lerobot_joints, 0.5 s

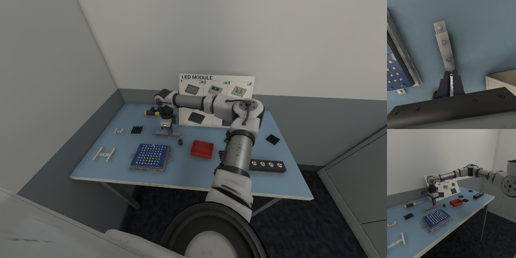R joints 13 98 -99 95 -83 80 -21, 688 298 31, 0 0 -100, 98 21 0, 8. Torso joints 587. Base. Camera 247 24 579, 66 20 -72, 29 -96 0
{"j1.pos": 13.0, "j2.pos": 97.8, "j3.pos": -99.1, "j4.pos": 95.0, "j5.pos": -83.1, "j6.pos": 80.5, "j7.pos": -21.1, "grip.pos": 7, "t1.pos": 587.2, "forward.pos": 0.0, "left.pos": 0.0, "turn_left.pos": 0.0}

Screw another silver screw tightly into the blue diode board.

{"j1.pos": 14.2, "j2.pos": 100.0, "j3.pos": -96.9, "j4.pos": 97.8, "j5.pos": -81.1, "j6.pos": 82.1, "j7.pos": -19.6, "grip.pos": 5, "t1.pos": 587.2, "forward.pos": -0.1, "left.pos": -0.1, "turn_left.pos": 0.0}
